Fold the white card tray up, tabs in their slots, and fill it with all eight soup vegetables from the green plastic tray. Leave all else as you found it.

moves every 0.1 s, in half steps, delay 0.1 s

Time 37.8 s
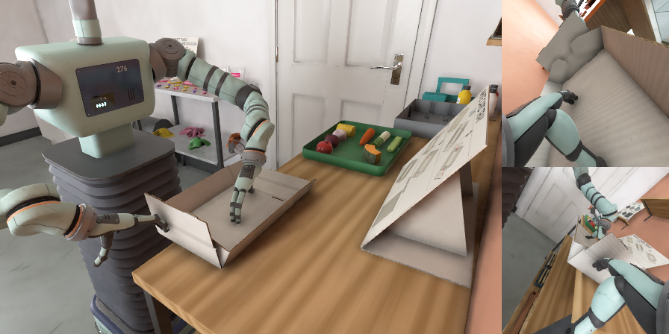C528 R436611372512599508584486553080t513469589i517608591m504612590e341569361 L491619415500600497530503595080t513532588i517390590m503389591e496572510

R514496518490500513500i501503498m500499500
R510498513493498509500i502504498
R507500509i502505497
R501502508i503506496
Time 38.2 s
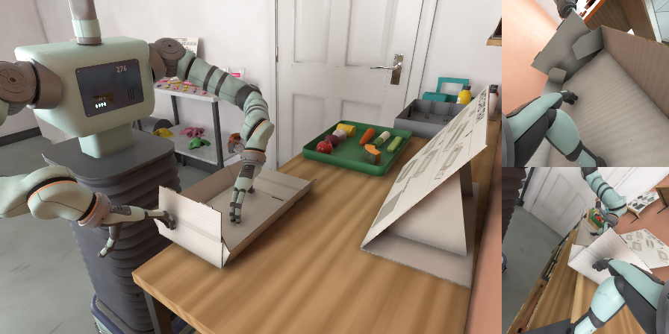C528 R437610374506600503584493553080t513469589i516607592m504611590e344567360 L491619415500600497530503595080t512532588i517390590m503389591e496572510

R479500510i504507496 Lt500491508
R456498511i505507495
R442496509i506506496
R438492511
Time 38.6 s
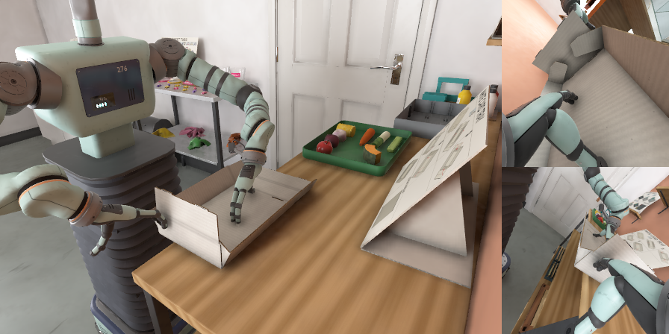C528 R429610376505600503584494553080t513469589i518612589m504611590e336563360 L491619415500600497530502595080t513532589i517390590m504389591e496572510

R428482526
R429468542500500502500t500502503i500497502m500497503
R461438542499506506500t500508507i498489508m500492507
R502412532497510508500t500511509i498485511m500489509
